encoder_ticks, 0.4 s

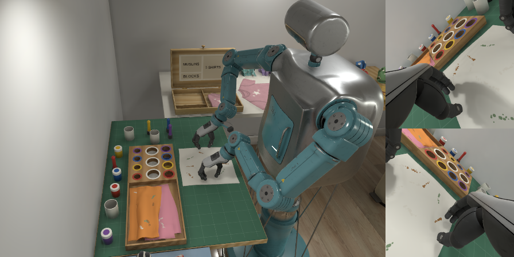R joints 50 64 -99 126 1 -63 95, 338 -259 794, -4 -1 -100, 100 -4 -4, 34, tips 15 22 124, 21 71 125, 4 71 125. L joints 35 5 -82 98 -4 -91 80, 347 -58 792, -4 0 -100, -100 4 4, 34, tips 15 -22 124, 21 -71 126, 4 -71 126. Torso joints 344. Base. Camera 598 814 1696, -15 -80 -59, -99 15 4
2618,2781,917,3486,2063,1330,3126,34,15,22,124,21,71,125,4,71,125,2450,2103,1119,3163,2004,1011,2956,34,15,-22,124,21,-71,126,4,-71,126,344,0,0,2048

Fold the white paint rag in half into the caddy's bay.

2601,2764,916,3458,2044,1340,3138,34,15,23,125,21,71,125,4,72,125,2439,2102,1113,3128,1991,1046,2964,34,15,-22,125,21,-71,126,4,-72,126,344,0,0,2048
